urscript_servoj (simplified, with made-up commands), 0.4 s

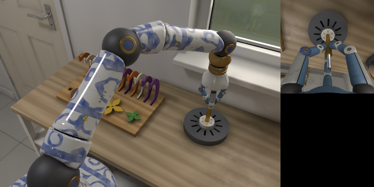R joints -6 54 -47 68 39 72 63, 612 -185 148, 1 0 -100, -22 -97 0, 10, tips 0 -10 146, 14 6 147, -11 9 146. Torso joints 573. Base. Camera -86 -327 816, 62 39 -68, 52 -85 -2
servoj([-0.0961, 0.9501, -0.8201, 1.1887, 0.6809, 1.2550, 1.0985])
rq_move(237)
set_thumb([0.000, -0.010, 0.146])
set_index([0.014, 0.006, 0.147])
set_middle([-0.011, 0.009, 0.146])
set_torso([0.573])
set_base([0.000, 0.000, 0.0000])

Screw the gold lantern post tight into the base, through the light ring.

servoj([-0.1523, 1.0080, -0.9603, 1.1812, 0.7915, 1.3076, 1.9430])
rq_move(255)
set_thumb([0.001, 0.001, 0.140])
set_index([-0.007, 0.001, 0.135])
set_middle([0.004, -0.002, 0.136])
set_base([0.000, 0.000, 0.0001])
